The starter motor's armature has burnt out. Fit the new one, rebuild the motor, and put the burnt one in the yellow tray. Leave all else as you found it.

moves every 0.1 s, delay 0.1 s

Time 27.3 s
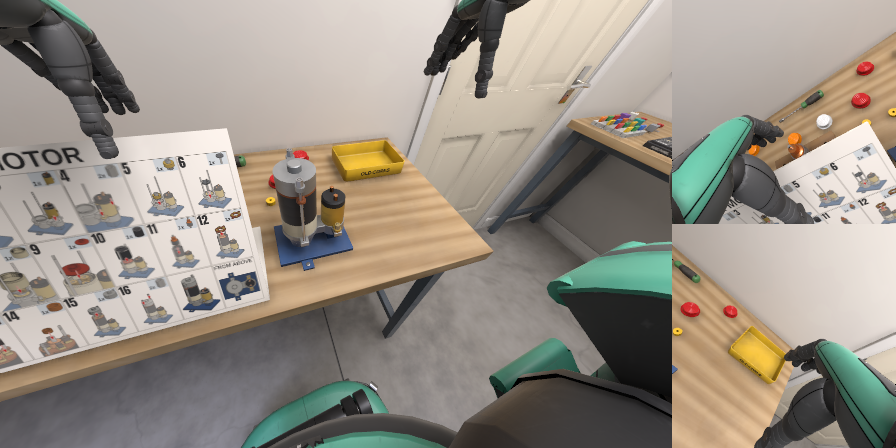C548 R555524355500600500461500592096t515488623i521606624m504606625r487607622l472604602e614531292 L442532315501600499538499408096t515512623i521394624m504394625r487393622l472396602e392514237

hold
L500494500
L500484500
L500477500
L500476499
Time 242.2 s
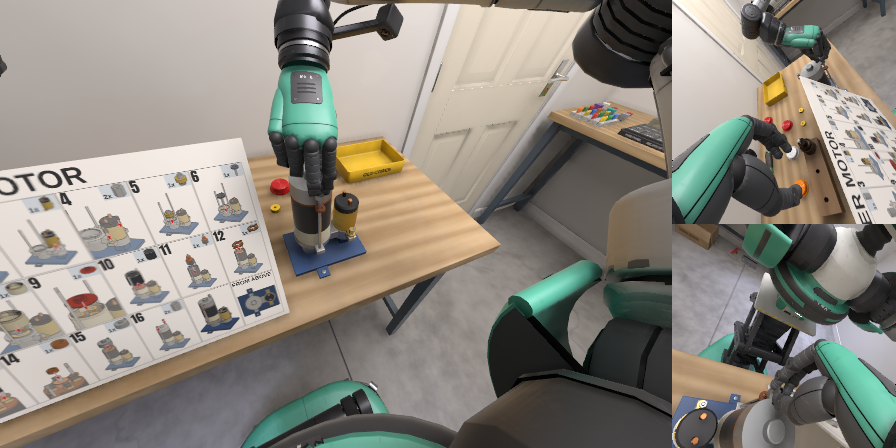C548 R501549313500600500487500401000t515539624i525554626m506554624r490543556l478542551e578501309 L414520307500600500416500446041t515481624i524425626m506425626r490460566l479461559e387520229

R501500499500558500500t501509498i498496498
R500500499500558500500t501508498e549509477
R500500500500558500500t502510497i499495498
R500500500500557500500t502511496m500496498e539503472
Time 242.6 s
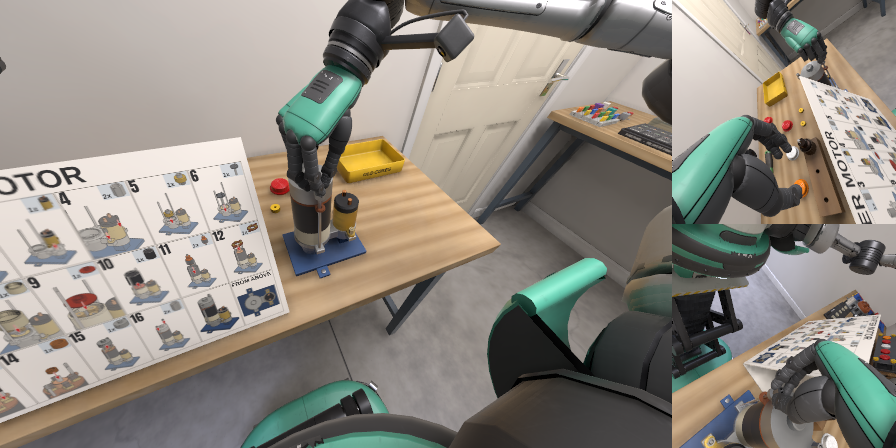C548 R502549313501600500417501444000t515539624i524555625m506553625r490543556l478542551e598506301 L414520307500600500416500446041t515481624i524425626m506425626r490460566l479461559e387520230

R500500500500555501500t502512496i498494498
R499500499500552501500t501511496
R499500499499550500500e515504487
R499500499499549500500e505503495
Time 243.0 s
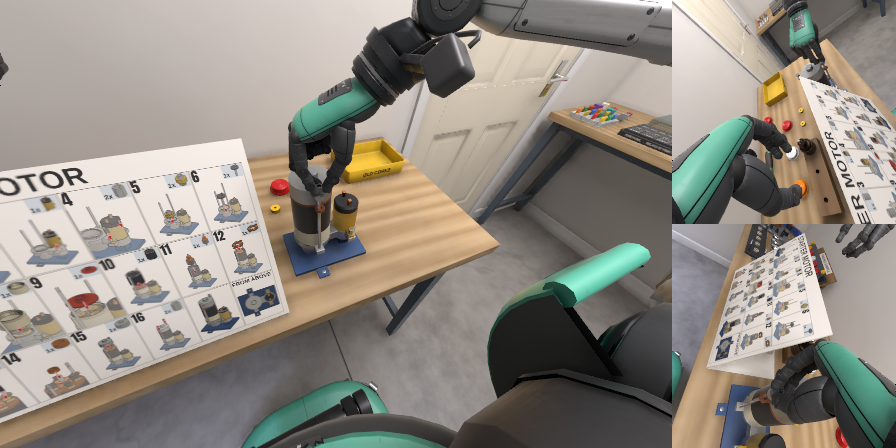C548 R502550313500600500402500517000t515539624i524555626m506553624r490543556l478542551e608508293 L414520307500600500416500446041t515481624i524425626m506425626r490460566l479461559e387520230

R499500499500549499500e497498503
R499500499500550499500
R499500500500553499500e474475513
R499500499500556499500
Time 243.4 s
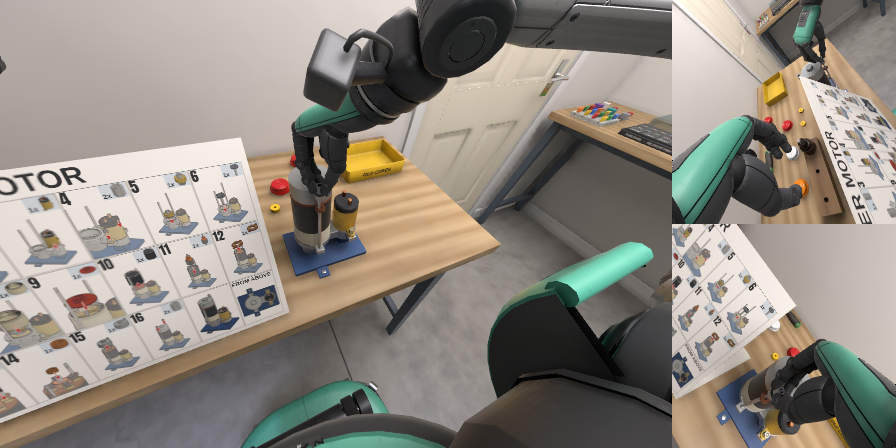C548 R502550312500600500431500572000t515539624i524555626m506553624r490543556l478542551e606506293 L414520307500600500416500446041t515481624i524425626m506425626r490460566l479461559e387520229

R498500500499558499500
R498500500499559499500
R499500500500559499500e438462505
R499500500500559498500
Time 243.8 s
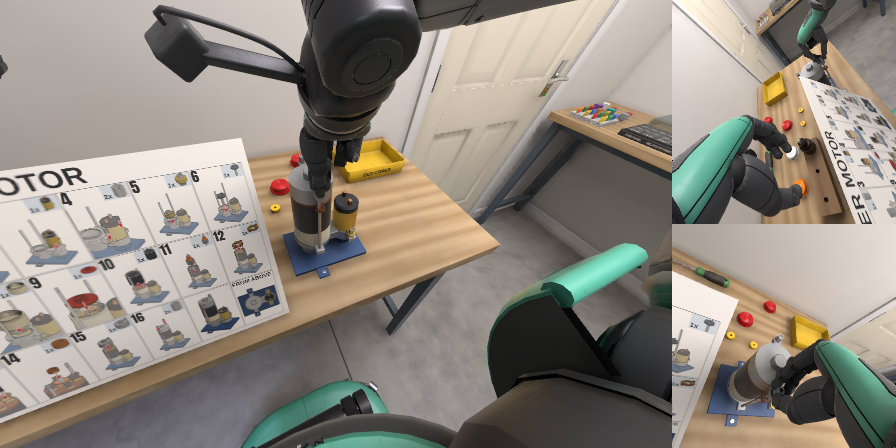C548 R502550312499600500518500598000t515539624i524555626m506553624r490543556l478542551e582487299 L414520307500600500416500446041t515481624i524425626m506425626r490460566l479461559e387520230

R499500500499559498500e443474496
R500501501499559499500
R500500501499559499500e457491497
R500501501499558498500e462491493
